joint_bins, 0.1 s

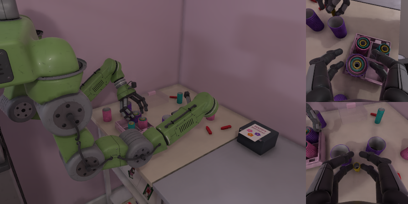R joints 2 8 55 47 84 -114 61, 621 -36 68, 20 72 -67, 96 -27 0, 11, tips 18 -14 145, 18 13 145, -18 16 146, -18 -17 146. L joints 11 -26 75 71 98 -141 77, 478 110 70, 17 -62 -77, -97 -26 0, 70, tips 18 43 146, 18 -43 146, -18 -43 147, -18 43 146. Torso joints 573. Base. Camera -31 -724 654, 51 72 -47, 81 -58 1

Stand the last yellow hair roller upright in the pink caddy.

128 128 128 128 128 128 128 0 128 129 128 128 126 127 128 126 127 128 130 127 128 128 128 128 128 128 128 142 128 128 128 128 128 128 128 128 128 128 128 128 128 128 128 128
